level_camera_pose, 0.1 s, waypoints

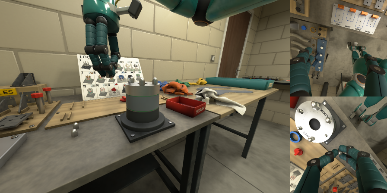R -88 -1 245, 0 100 1, -17 1 -99, 1, tips 0 -9 146, 12 9 146, -12 9 147. L -460 -245 -171, 0 100 0, 77 0 64, 126, tips 0 75 145, 12 -74 147, -12 -74 147. Base. Head -40 15. Camera 1018, 0 26 97, 100 0 0
R478500311500600501483501401001t500500500i500500500m500500500 L385439207500600500577500564126t500500500i500500500m500500500 B500500500 E500500

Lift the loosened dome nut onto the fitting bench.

R471507306500600500456500410000t500507497i500494497m500495498 L385438207500600500577500564126 E502500
